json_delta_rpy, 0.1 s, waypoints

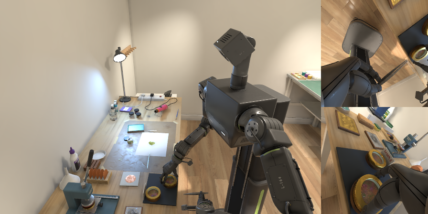R 319 -110 793, 0 0 -100, 96 27 0, 81, tips 12 -10 103, 19 88 105, 6 90 105, -8 34 55, -18 33 50. L 236 120 911, -34 -94 0, 16 -6 99, 2, tips 12 -32 105, 20 -47 105, 5 -46 105, -8 -34 52, -18 -33 47. Base. Camera 549 702 1693, -20 -87 -46, -97 24 -3

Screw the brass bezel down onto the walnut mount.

{"right": {"position": {"x": 1.0, "y": -1.9, "z": 17.9}, "rotation": {"roll": 0.0, "pitch": 0.1, "yaw": 6.2}, "grip": 0.99, "thumb": {"thumb_x": -0.3, "thumb_y": -0.5, "thumb_z": 0.6}, "index": {"index_x": -0.1, "index_y": 2.2, "index_z": -1.3}, "middle": {"middle_x": 0.0, "middle_y": -0.2, "middle_z": 0.0}, "ring": {"ring_x": 0.0, "ring_y": -1.0, "ring_z": 0.9}, "little": {"little_x": 0.2, "little_y": 0.0, "little_z": 0.2}}, "left": {"position": {"x": -0.4, "y": -0.7, "z": 0.2}, "rotation": {"roll": 0.1, "pitch": 0.1, "yaw": -0.4}, "grip": 0.00, "thumb": {"thumb_x": 0.5, "thumb_y": -4.1, "thumb_z": -1.1}, "index": {"index_x": -0.4, "index_y": 2.3, "index_z": -0.7}, "middle": {"middle_x": 0.1, "middle_y": 1.3, "middle_z": -0.1}, "ring": {"ring_x": -0.1, "ring_y": 0.1, "ring_z": 0.0}, "little": {"little_x": -0.2, "little_y": 0.0, "little_z": 0.3}}, "base": {"forward": -0.1, "left": 0.5, "turn_left": 0.0}}
